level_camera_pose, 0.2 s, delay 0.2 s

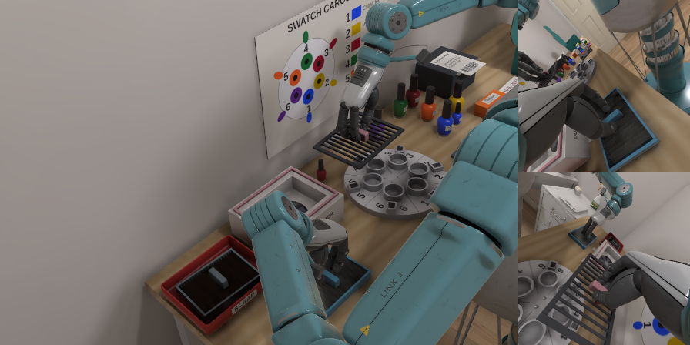R 140 672 929, 0 100 0, -71 0 -70, 10, tips 16 34 124, 22 58 126, 5 60 125. L 50 771 655, 0 100 0, -71 0 -70, 21, tips 15 -27 124, 21 -63 125, 4 -63 125. Camera 808, -6 63 77, 100 9 0
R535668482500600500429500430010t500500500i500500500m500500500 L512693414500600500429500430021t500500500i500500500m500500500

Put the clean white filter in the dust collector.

R535668482500600500429500430000t501509497i499494498m500498499 L512694414500600500429500430009t500494500i500507500m500506500
